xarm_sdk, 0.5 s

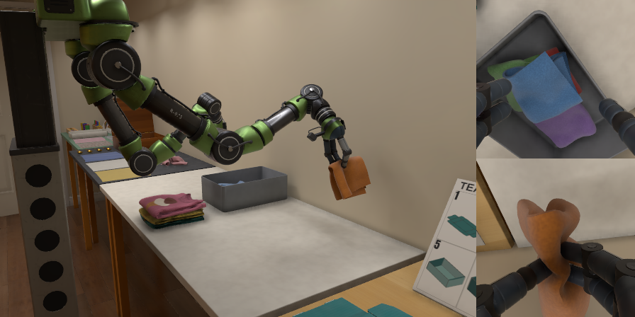R 734 -347 250, 19 -21 -96, 11 97 -19, 4, tips 0 -9 141, 12 11 144, -12 12 145. L 579 238 208, 9 4 -100, 64 76 9, 79, tips 0 49 146, 12 -47 147, -12 -48 146. Base. Camera -112 -1278 538, 45 87 -21, 89 -46 -3
right.set_servo_cartesian([733.7, -347.1, 250.1, -168.6, 12.0, 175.7])
right.set_gripper_position(26)
right.move_thumb(0.0, -9.1, 141.0)
right.move_index(11.5, 11.2, 144.5)
right.move_middle(-11.5, 12.4, 145.0)
left.set_servo_cartesian([578.9, 238.2, 207.5, 175.1, 2.5, 139.7])
left.set_gripper_position(535)
left.move_thumb(0.0, 48.7, 145.6)
left.move_index(11.5, -47.4, 147.1)
left.move_middle(-11.5, -48.2, 146.4)
base.move(0.0, 0.0, 0.0)

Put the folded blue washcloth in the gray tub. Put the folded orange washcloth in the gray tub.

right.set_servo_cartesian([734.1, -348.4, 249.5, -168.7, 12.0, 175.6])
right.set_gripper_position(0)
right.move_thumb(0.0, 11.6, 129.0)
right.move_index(11.5, -7.3, 135.4)
right.move_middle(-11.5, -9.2, 134.9)
left.set_servo_cartesian([579.3, 237.0, 207.6, 175.0, 2.4, 139.7])
left.move_thumb(0.0, 49.0, 145.6)
left.move_index(11.5, -47.7, 147.1)
left.move_middle(-11.5, -47.8, 147.2)
base.move(1.1, 46.3, 0.0)
